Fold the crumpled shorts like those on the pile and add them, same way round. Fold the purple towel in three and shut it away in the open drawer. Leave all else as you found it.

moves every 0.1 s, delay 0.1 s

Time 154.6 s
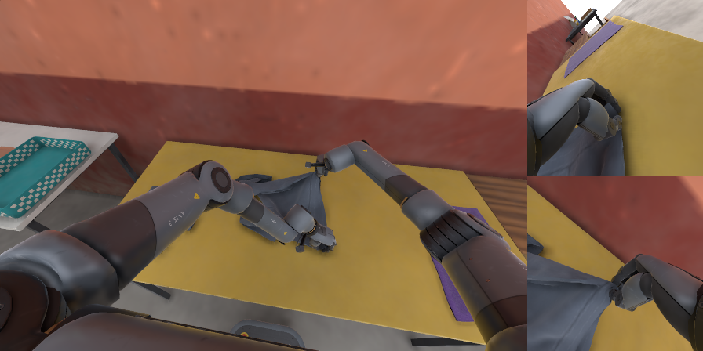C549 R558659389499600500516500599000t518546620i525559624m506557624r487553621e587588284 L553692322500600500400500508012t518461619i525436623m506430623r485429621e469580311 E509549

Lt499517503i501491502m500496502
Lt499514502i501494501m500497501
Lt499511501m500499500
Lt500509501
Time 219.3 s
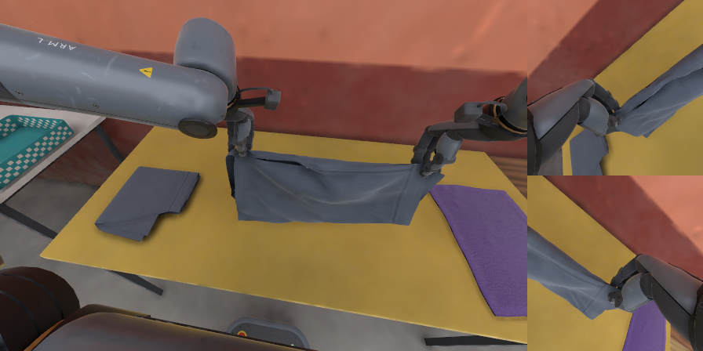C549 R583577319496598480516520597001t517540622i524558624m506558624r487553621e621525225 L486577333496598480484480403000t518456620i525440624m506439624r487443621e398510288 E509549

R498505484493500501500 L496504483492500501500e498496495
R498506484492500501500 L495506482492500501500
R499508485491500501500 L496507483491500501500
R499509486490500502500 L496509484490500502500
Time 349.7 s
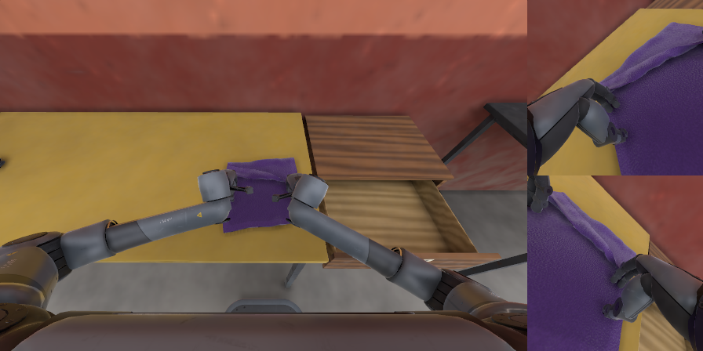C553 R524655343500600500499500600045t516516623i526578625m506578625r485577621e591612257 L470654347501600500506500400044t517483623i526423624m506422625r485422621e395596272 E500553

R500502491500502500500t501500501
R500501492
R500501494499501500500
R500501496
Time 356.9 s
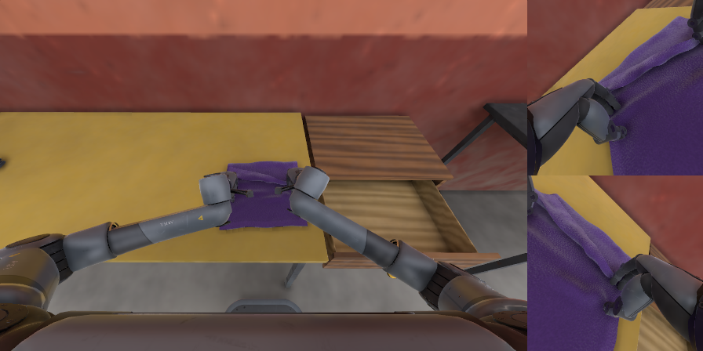C553 R525655351499600500496500600033t517522623i526572625m506571624r485570621e590611261 L470656347500600501504501400033t516478624i526428625m506428624r485430621e395597272 E500553

Rt502523492i499487496m500492498r500497500 L500503500t502484496i499509498m500504499
R500503500t502514495i499490498m500494499r500497500 Lt502481494i499511497m500506499r500502500
Rt501505499i500494499m500496500r500496500 Lt501487496
Rt500501501i500496500r500496500 L500503499t500495499i500504499m500504500r500503500
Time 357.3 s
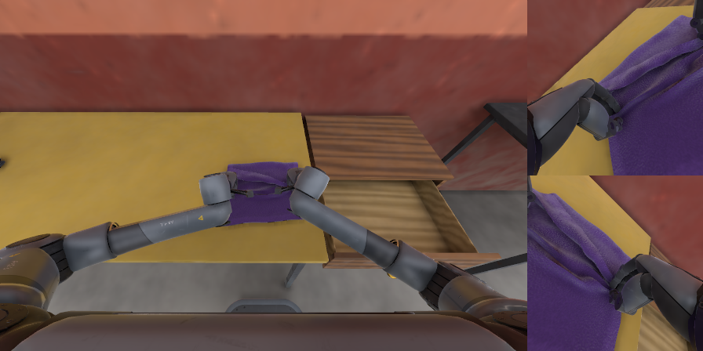C553 R525655350499600500496500600003t518543618i525562622m506565623r486565621e590611261 L470656347500600501504501400007t518459619i525439623m506433623r486434621e395597272 E500553

Rt500498502i500498501m500498501r500496500 Lt500501501i500502500r500503500
Rt500496502r500497500 Lt499504502i500500501m500500501r500503500
R501504499t500495502i500499500 L500503500t499505502r500503500
Rt500494502i500501500r500500499 Lt499506502i500499501r500501500
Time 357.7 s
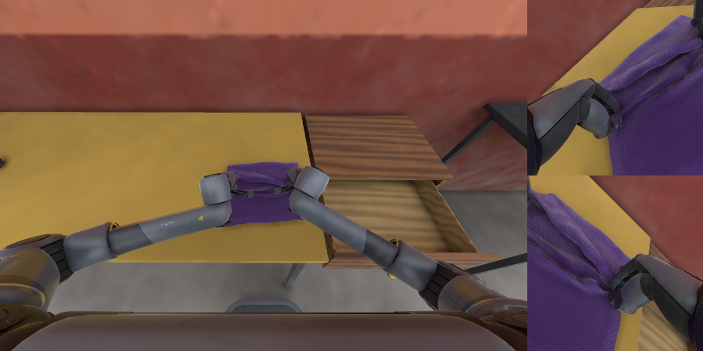C553 R525655351499600500496500600005t518541620i525561624m506563624r486561621e590611261 L470657347500600501504501400004t518459620i525439623m506436623r486438621e395597272 E500553

Rt499492503i500502501m500500501r500502500 Lt499509503i500497502m500500502r500499500
Rt500496502i500501501r500499500 Lt500504502i500497501m500498501r500501500
Rt500503500i500498500m500499500r500498500 Lt500495499i500501500m500501500
R500504500t500506498i500496499m500498499r500496500 Lt501487496i500506498m500503499r500502500
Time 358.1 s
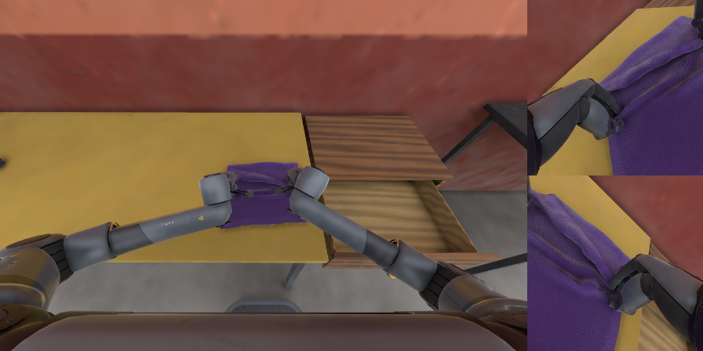C553 R525655351499600500496500600010t517535623i525562624m506563624r486561621e590611261 L470656347500600501504501400011t517465622i525439624m506437624r486439621e395597272 E500553

Rt500507498m500497499 L500503500t501486495
Rt501511496i499494498m500496499 Lt502483493i499510497m500505499r500502500
R501503500t502515494i499491497m500495499 Lt503482492i499511496m500505498
Rt503520491i499487496m500494498 Lt503481492i499512496
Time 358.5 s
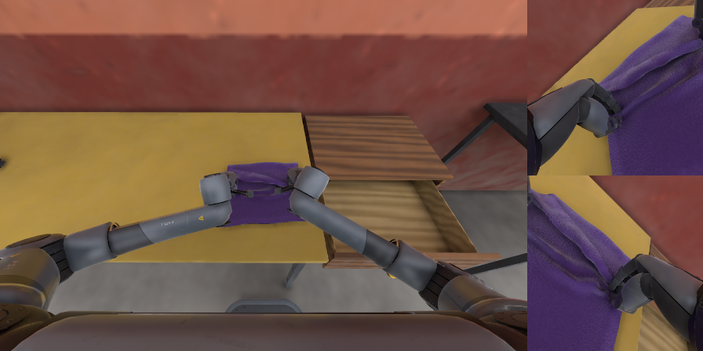C553 R525655350499600500496500600004t517540622i525559624m506561624r486557621e590611261 L470656347500600501504501400001t517458621i525441623m506439623r486441621e395597272 E500553

Rt503520491i499487495m500493497 L499503500t503481491i499513495m500505498r500501500
Ri499487495r500499500 Lt503481491
Rt503519491i499486494m500492497 Lm500506498r500501500
Rt503519491r500498500 Lt503480490i499514495
L500504500
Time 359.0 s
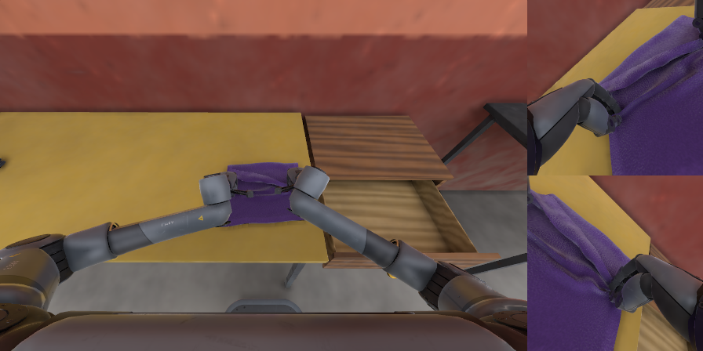C553 R525655351499600500496500600000t517543621i525559624m506560624r487556621e590611261 L470656347500600501504501400000t517457621i525441623m506440623r487443621e395597272 E500553

Rt503520491 Lr500501500
Ri499486495m500492497 L499503500m500506498
R501504500
Ri499485495r500499500 Li499514495
Rt503520490i499485494m500491497
Ri499485494
Rt504520490r500499500 Lt503479490i499514495m500506498r500501500
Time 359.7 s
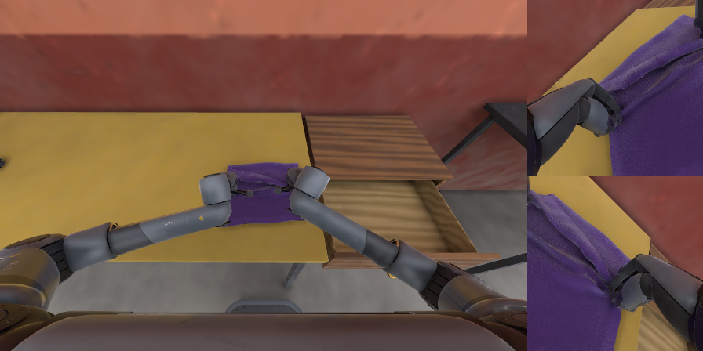C553 R525655351499600500496500600000t517544621i524558624m506560624r487555621e590611261 L470656347500600501504501400000t517457621i525441624m506440623r487444621e395597272 E500553

Ri499485494m500491496
Rr500499500
R501503500 L500502500i499515495m500507498
R501501500 L500500500
R501498500 L500497500i499515494
R501495500t503514493r500499500 L499493501t503477489i499515494m500507497r500501500
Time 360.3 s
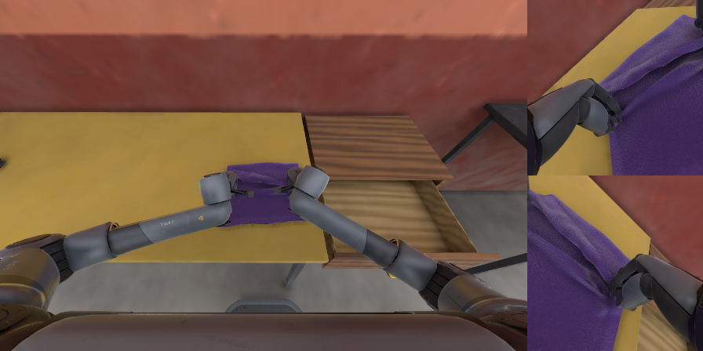C553 R525655350499600500496500600000t517550618i524554623m506555623r487554621e590611261 L470656347500600501504501400000t517457621i525442624m506441624r487445621e395597272 E500553

R500492500500501499500 L499491501500501500500
R500491500i499487494 L500490501
R500491500m500495498 L500490501
R501491500t504514493 L500490501499500500500
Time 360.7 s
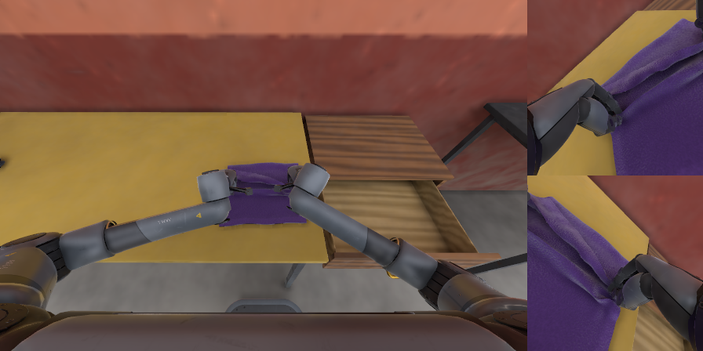C553 R525652350500600500497500600000t516551618i524555623m506555623r487553621e590611261 L470653347500600500503500400000t517457621i525442624m506441624r487445621e394596272 E500553

R500493500t501492505i500498501m500499502r500495500 L500492501
Rm500498502 L500496501
R500499500t501494504i500496500m500497501
Rt500498503i499493500m500495500
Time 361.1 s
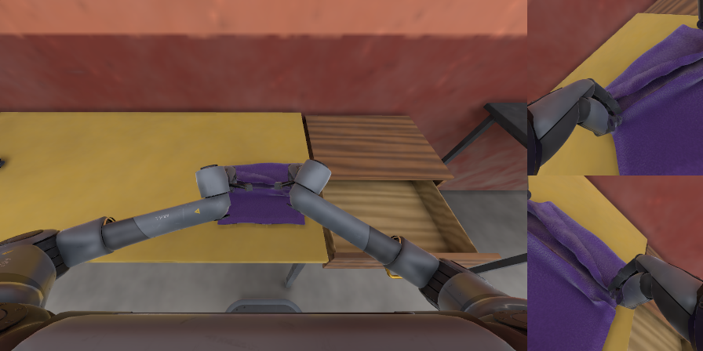C553 R525649350500600499497501600000t516547621i524556625m506554625r487549621e590610262 L470650347500600500503500400000t517457621i525442624m506441624r487445621e394595273 E500553

R500500500t500493502i500499500m500503500r499507500
R500500500501500500500t501491501i500504500m500505500r499506499
R500500499502501500500t501497500i500498499m500500499r500504500
R500501499502501500500t500495499i500504499m500503499r499506500
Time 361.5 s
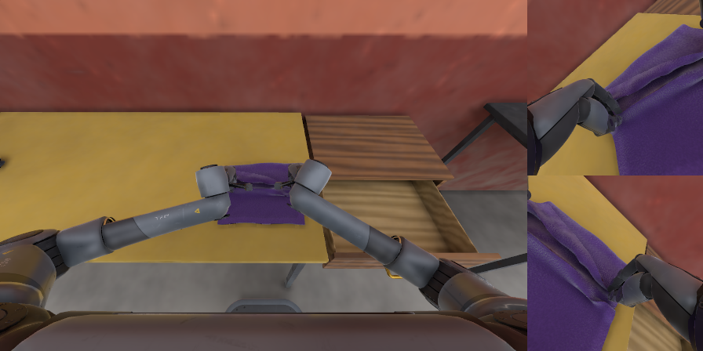C553 R526649350500600500497500600000t516540624i524555625m506555625r487553621e590610262 L470650347500600500503500400000t517457621i525442624m506441624r487445621e394595273 E500553

Rt500498499i500501499m500501499r500504500
R500500499502500500500t500492500i501507500m500507500r499508500
R500500499502501500500t500497500i500503500m500503500r500503500
R500500499502501501500t500493500i501507500m500507500r499507500
